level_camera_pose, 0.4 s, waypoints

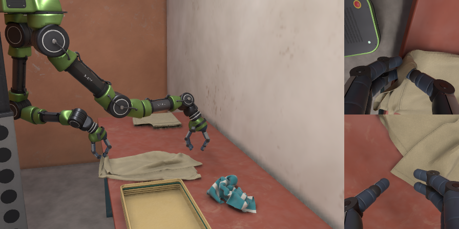R 119 636 1626, -3 100 0, -97 -3 26, 38, tips 0 -28 146, 12 27 147, -12 27 147. L -349 696 1654, 19 98 -1, 91 -17 38, 0, tips 0 5 142, 12 -8 145, -12 -8 145. Base. Camera 1539, 0 28 96, 100 0 0
R530659656497600500403497526038t500500500i500500500m500500500 L413674664519598499591483538000t500500500i500500500m500500500 B500500500

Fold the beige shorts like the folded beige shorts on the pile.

R532658659497600500403497525050t500494500i500506500m500506500 Lt500487493i500512494m500514494
